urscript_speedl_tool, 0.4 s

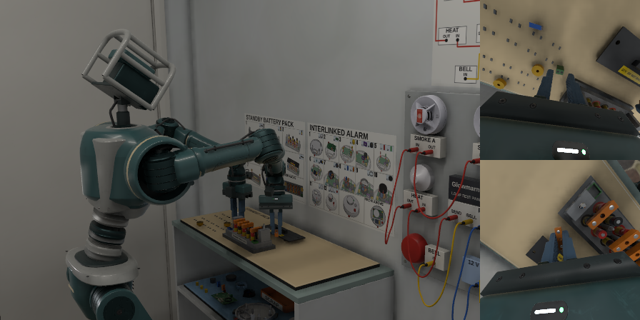R 102 588 1785, -1 97 -23, -100 0 8, 11. L -27 583 1968, 0 100 0, 70 0 -71, 27. Base. Camera 646, -1 19 98, 100 3 0

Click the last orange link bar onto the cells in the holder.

speedl(in_tool([0.049, 0.086, -0.174, -0.24, -0.06, 1.01]), a=5) # right
rq_move(255) # right
speedl(in_tool([0.000, 0.000, 0.000, 0.00, 0.00, 0.00]), a=5) # left
rq_move(193) # left
set_base([0.000, 0.000, 0.000])
